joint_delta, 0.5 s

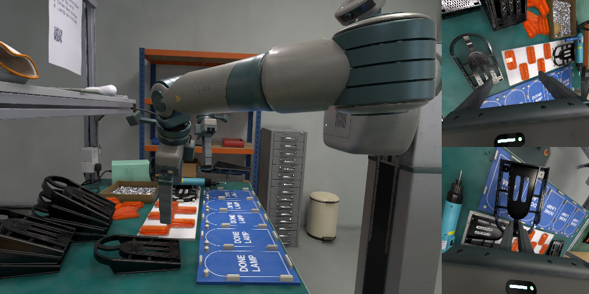R joints 93 41 -102 112 -81 63 51, 541 -106 122, -7 34 -94, -26 90 34, 13. L joints 83 55 -90 101 101 -64 39, 621 241 119, 7 -43 -90, -6 -90 43, 128. Torso joints 653. Base. Camera 531 885 328, -4 -99 -13, -100 3 4

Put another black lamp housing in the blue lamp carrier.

R514423412512415598761487 L548453417504296384706500 B500500500
